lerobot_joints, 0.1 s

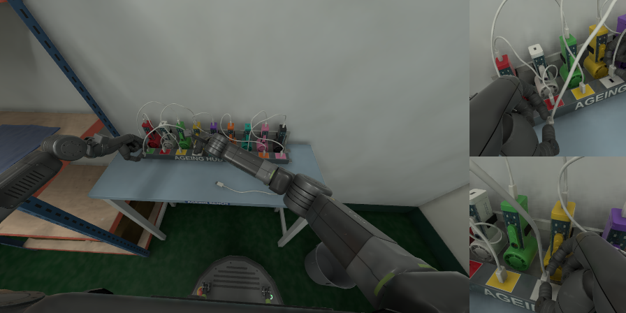R joints 58 -5 -68 64 20 -46 83, 574 212 64, 7 60 -80, 100 0 9, 4, tips 18 33 107, 19 59 109, 6 46 62, -10 43 55, -22 42 51. L joints 13 72 -12 101 85 -46 17, 478 382 116, 8 -42 -90, -100 0 -9, 1, tips 17 -35 106, 19 -57 108, 6 -45 62, -10 -43 56, -22 -42 51. Torso joints 292. Base. Camera 92 8 579, 65 3 -76, 5 -100 0
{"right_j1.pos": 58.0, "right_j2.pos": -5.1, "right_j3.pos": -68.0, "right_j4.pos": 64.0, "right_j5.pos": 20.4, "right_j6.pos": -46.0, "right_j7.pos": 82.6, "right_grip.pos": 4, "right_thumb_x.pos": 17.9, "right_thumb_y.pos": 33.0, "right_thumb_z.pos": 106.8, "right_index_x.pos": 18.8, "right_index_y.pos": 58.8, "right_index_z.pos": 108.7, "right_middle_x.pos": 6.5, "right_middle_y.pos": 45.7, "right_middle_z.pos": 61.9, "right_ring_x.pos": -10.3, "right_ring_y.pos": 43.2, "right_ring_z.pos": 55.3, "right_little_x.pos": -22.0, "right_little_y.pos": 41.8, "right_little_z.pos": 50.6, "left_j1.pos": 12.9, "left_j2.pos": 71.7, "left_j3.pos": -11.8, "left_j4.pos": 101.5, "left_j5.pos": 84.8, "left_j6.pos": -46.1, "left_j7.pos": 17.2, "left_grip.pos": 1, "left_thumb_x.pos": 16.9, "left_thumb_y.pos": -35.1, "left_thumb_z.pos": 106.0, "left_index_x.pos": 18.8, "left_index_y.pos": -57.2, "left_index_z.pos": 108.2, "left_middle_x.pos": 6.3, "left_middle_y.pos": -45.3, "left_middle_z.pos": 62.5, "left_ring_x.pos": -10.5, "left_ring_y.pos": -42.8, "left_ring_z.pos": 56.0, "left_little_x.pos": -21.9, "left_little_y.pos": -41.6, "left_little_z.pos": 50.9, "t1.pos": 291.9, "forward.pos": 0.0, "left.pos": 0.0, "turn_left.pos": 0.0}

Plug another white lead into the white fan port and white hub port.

{"right_j1.pos": 57.9, "right_j2.pos": -4.8, "right_j3.pos": -67.9, "right_j4.pos": 64.6, "right_j5.pos": 20.4, "right_j6.pos": -46.3, "right_j7.pos": 82.6, "right_grip.pos": 0, "right_thumb_x.pos": 18.6, "right_thumb_y.pos": 43.5, "right_thumb_z.pos": 101.4, "right_index_x.pos": 20.3, "right_index_y.pos": 48.3, "right_index_z.pos": 103.1, "right_middle_x.pos": 6.5, "right_middle_y.pos": 45.8, "right_middle_z.pos": 61.8, "right_ring_x.pos": -10.4, "right_ring_y.pos": 43.5, "right_ring_z.pos": 54.9, "right_little_x.pos": -21.3, "right_little_y.pos": 41.0, "right_little_z.pos": 51.2, "left_j1.pos": 12.6, "left_j2.pos": 71.9, "left_j3.pos": -11.6, "left_j4.pos": 101.8, "left_j5.pos": 84.7, "left_j6.pos": -45.9, "left_j7.pos": 17.6, "left_grip.pos": 0, "left_thumb_x.pos": 17.3, "left_thumb_y.pos": -42.8, "left_thumb_z.pos": 102.3, "left_index_x.pos": 20.5, "left_index_y.pos": -47.8, "left_index_z.pos": 102.4, "left_middle_x.pos": 6.3, "left_middle_y.pos": -45.4, "left_middle_z.pos": 62.5, "left_ring_x.pos": -10.7, "left_ring_y.pos": -43.1, "left_ring_z.pos": 55.9, "left_little_x.pos": -21.4, "left_little_y.pos": -41.4, "left_little_z.pos": 51.2, "t1.pos": 291.9, "forward.pos": 0.0, "left.pos": 0.1, "turn_left.pos": 0.0}
